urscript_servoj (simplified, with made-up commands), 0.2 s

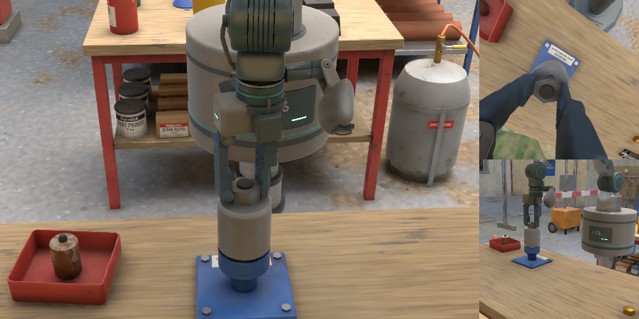R joints 19 39 97 0 44 -21, 575 -189 195, 0 0 -100, -3 100 0, 39. Torso joints 267. Camera 1311 -430 721, -82 24 -53, 28 96 0
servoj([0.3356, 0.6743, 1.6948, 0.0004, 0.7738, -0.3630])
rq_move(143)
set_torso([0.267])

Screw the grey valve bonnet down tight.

servoj([0.3366, 0.6963, 1.6558, 0.0041, 0.7911, 0.1395])
rq_move(252)
